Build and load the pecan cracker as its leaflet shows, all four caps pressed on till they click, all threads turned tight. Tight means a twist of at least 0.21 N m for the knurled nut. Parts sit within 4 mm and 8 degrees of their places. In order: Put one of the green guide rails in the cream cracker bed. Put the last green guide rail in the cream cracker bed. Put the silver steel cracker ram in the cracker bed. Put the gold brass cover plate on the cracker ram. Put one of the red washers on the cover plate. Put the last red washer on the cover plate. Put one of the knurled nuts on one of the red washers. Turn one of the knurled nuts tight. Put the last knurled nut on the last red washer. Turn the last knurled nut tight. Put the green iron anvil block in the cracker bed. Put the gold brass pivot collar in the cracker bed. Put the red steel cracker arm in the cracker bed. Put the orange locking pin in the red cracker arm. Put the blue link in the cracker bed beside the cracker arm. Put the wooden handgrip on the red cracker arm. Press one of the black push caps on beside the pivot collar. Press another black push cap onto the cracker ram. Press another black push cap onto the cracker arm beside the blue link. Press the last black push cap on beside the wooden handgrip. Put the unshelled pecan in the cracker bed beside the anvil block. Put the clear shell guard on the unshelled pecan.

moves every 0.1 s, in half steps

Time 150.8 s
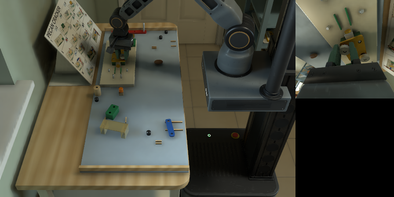C544 R467738564500600500405500532026e531635549

R500502500500608500500
R500502500500606500500
R500502500500606500500
R500502500500606500500
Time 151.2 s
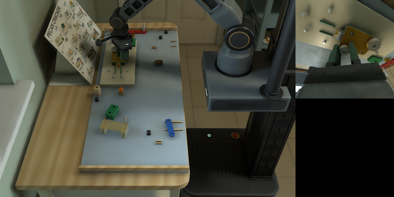C544 R467738564500600500455500590026e531635549

R500502500499606499500
R501502499499606499500
R501502499499606499500
R501502499499606499500
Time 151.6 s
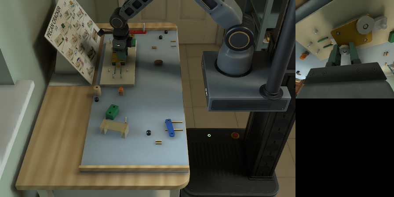C544 R467738564499600500530500595026e531635549

R501500499499606499500
R501500499499606499500
R501500499499606499500
R501500499499606499500
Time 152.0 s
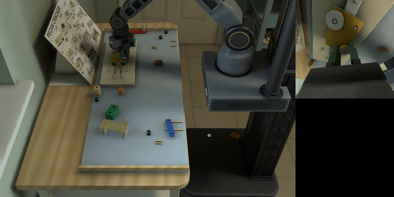C544 R467738564499600500588500547026e531635549

R501500499499606499500
R500500497499606499500
R500500497499606499500
R500500497499606499500
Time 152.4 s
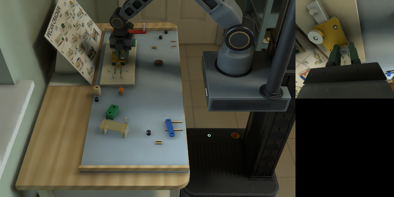C544 R467738564500600500596500473026e531635549

R500500497499600499500
R500500497499564499500
hold
hold
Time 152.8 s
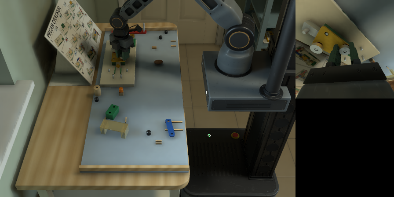C544 R467738564500600500579500439026e531635549

hold
R499500499500516500500
R499500499500530500500
R499500499499522499500
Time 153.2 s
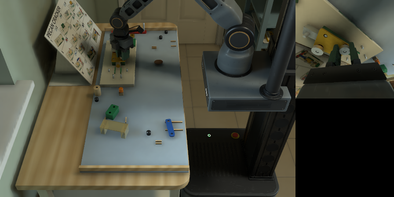C544 R467738564500600500571500429026e531635549

R499500499499508499500
hold
hold
R499500499500516500500
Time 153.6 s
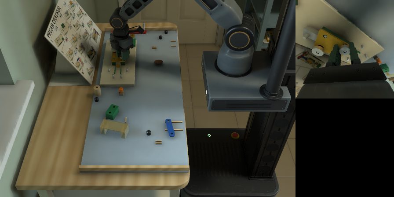C544 R467738564500600500569500428026e531635550

R499500499500530500500
R499500499500524500500
hold
hold
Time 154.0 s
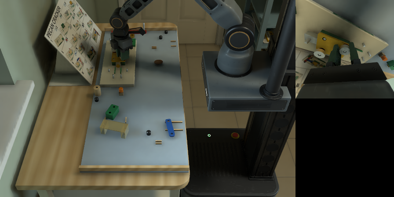C544 R467738564500600500559500419026e531635549

R499500499500516500500
R499500499500528500500
R499500499500524500500
hold
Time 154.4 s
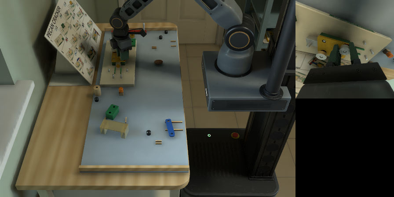C544 R467738564500600500548500412026e531635549

hold
R499500499500518500500
R499500499500530500500
R499500499500524500500
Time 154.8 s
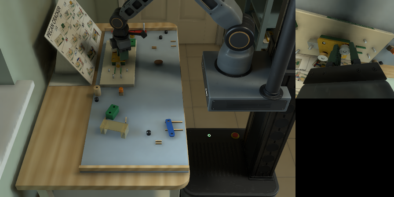C544 R467738564500600500537500407026e531635549

hold
hold
R499500499500504500510
hold
hold
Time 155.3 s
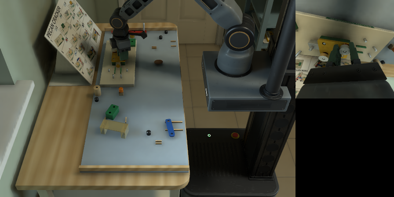C544 R467738564500600500535500406026e531635549

hold
hold
hold
hold
hold
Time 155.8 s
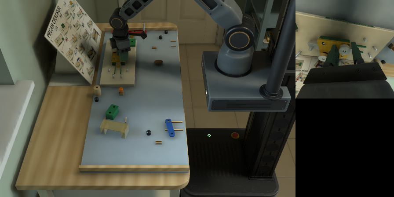C544 R467738564500600500534500406036e531635549

R500480500
R500456500500498500534
R500432497499496501500
R500424489499490499500
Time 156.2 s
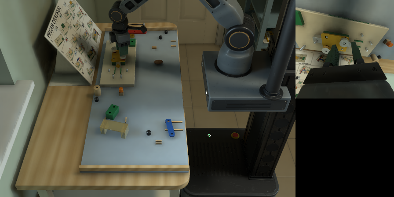C544 R467728563499600500536500407039e535632549

R496440463499468499500
R495468438500444500500
R494496424500432500500
R493510422500430500500
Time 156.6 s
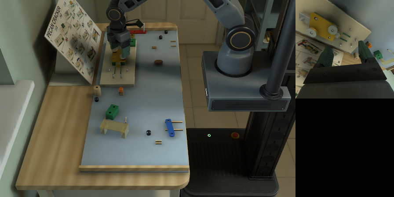C544 R466722550500600500570500428070e538628543

R494520424500432500500
R494520424500432500500
R494520424500430500500
R492520424500430500500
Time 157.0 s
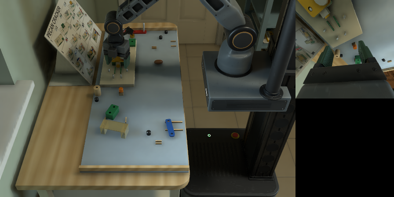C544 R465726534500600500596500471070e535630537

R493520422499432499500
R494518424497432500500
R494520424499430501500
R494520424500430500500
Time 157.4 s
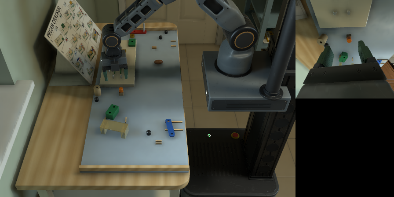C544 R463731518500600500598500522070e533633530

R493520422500432500500
R493520422499432501500
R494520424499430501500
R494520424500430500500
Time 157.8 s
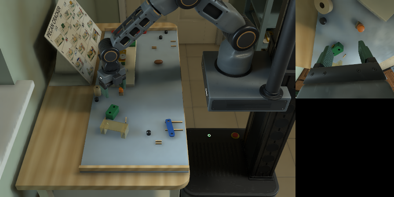C544 R462735502500600500575500567070e530638522

R493520428500436500500
R495524435499442499500
R497526451499456499500
R496526466499468501500
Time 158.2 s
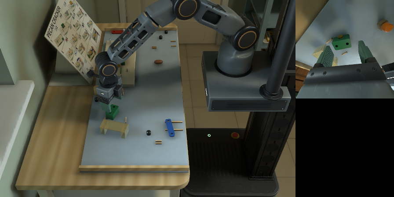C544 R461740489501600500545500590070e527644515

R498516482499484501500
hold
R500500500500500500500
hold
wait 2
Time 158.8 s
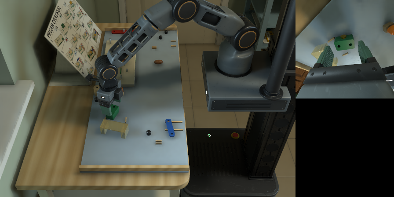C544 R460741488500600500540500592070e526645513

R499506501
R499512501
R499518501
R500518500
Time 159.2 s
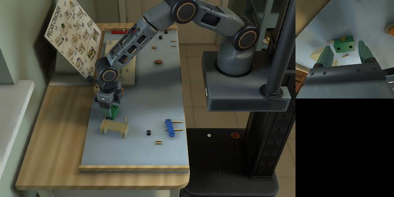C544 R460744488500600500540500592070e525647513

R500518500
R500518500
R500518500
R500514500
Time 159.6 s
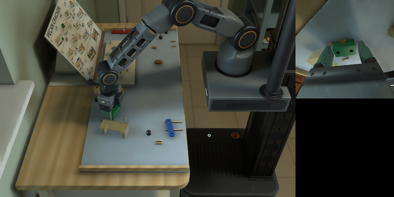C544 R460748488500600500540500592070e524649513

R500508500
hold
hold
R500500500500500497460
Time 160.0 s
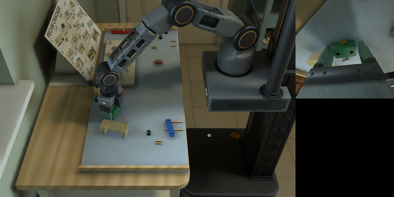C544 R460749488500600500540500592070e524649513

R500498500500500497460
R500500500500500500460
R501500501500500500460
R501500501500500500460
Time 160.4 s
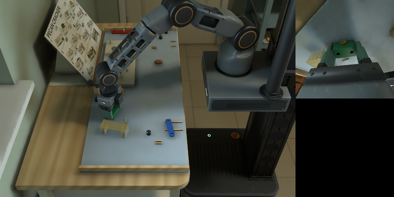C544 R460748488501600500540500592056e524649513

R500500500500500500490
R500500500500500500490
R500500500500500500490
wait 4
R500478500
R499456504500502500500
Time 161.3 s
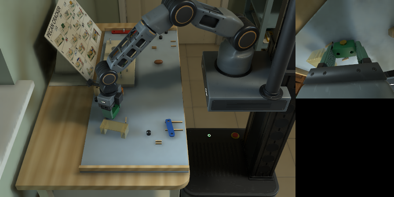C544 R460746488501600500540500591056e524649513

R499436518500514500500
R501432540500526500500
R500444568500544500500
R502466592500560500500
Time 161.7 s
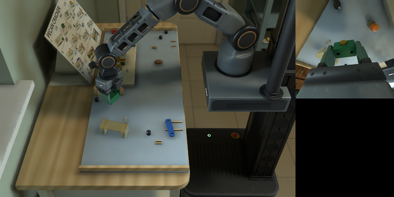C544 R460734498501600500561500579056e528641518

R504486602500568500500
R504494602501568501500
R504496602503568500500
R502496603501568499500
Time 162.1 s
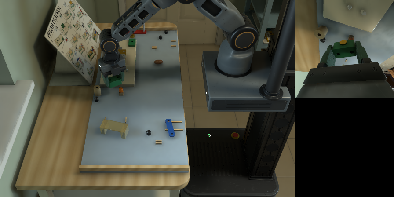C544 R461733520501600500592500540056e530636528

R503500596500562500500
R502502586501556501500
R504510566501544501500
R502514545500530500500
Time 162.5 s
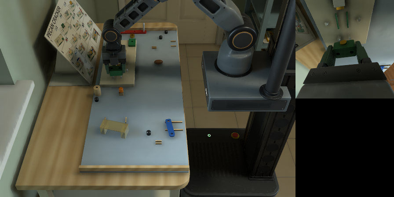C544 R462735537500600500600500504056e530635536

R501510523500516500500
R499502507
hold
hold
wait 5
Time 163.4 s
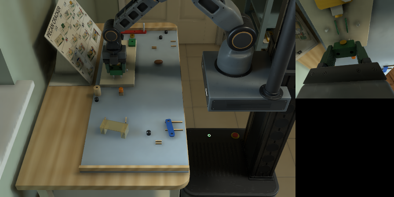C544 R462736538500600500600500499056e529636538

R501502499
R501508499
R501512499503500500500
R500512500
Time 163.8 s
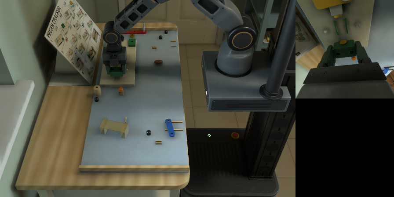C544 R462738538500600501600500499056e529636537

R500512500
R500514500
R501516499
R501514499
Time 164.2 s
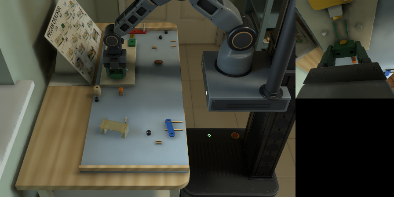C544 R462742538500600501600500499056e527638537

R500512500
R500510500
hold
hold
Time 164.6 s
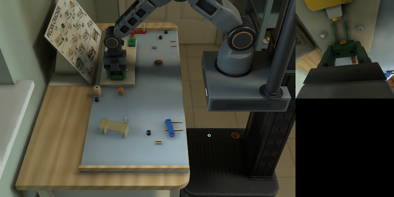C544 R462743538500600501600500499056e526639537

R500502500499500501510
R500502500500500500508
R500502500500500500500
hold
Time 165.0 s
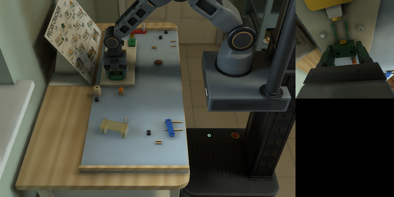C544 R462744538500600501600500499065e526639537

R500500500
hold
hold
hold
R500480500
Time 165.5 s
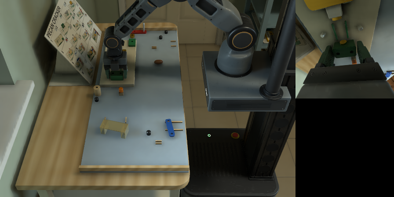C544 R462743538500600501600500499064e526639537

R500458500500500500474
R500434500
R502424507
R506430535
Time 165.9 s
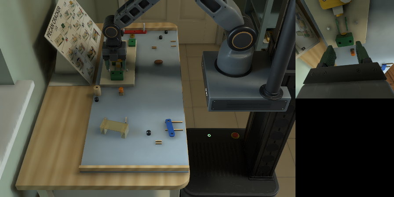C544 R462729539499600501600501499053e532634538

R511446570
R513476594
R515500604
R515514607
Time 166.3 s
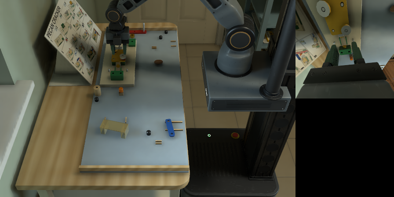C544 R465725559500600500600500499038e536630545

R514518608
R514518608500500500500
R517518608
R515516607
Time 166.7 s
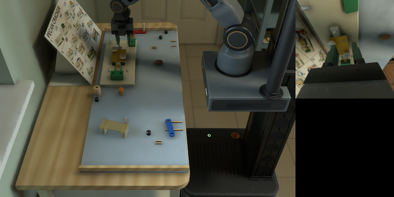C544 R469729582500600500600500499038e535633555

R515518607
R515518607
R515520607500500500500
R515520607
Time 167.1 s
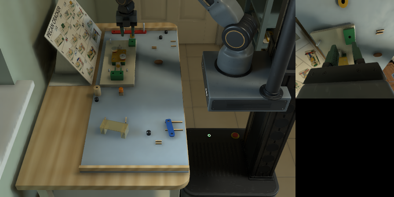C544 R472733604500600500600500499038e534639566

R515524604
R515534593
R511544576
R506548549
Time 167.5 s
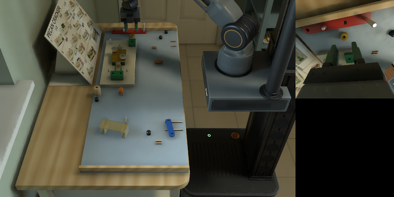C544 R475741623500600500600500499038e533648577

R504544525
R502526507
hold
hold
hold
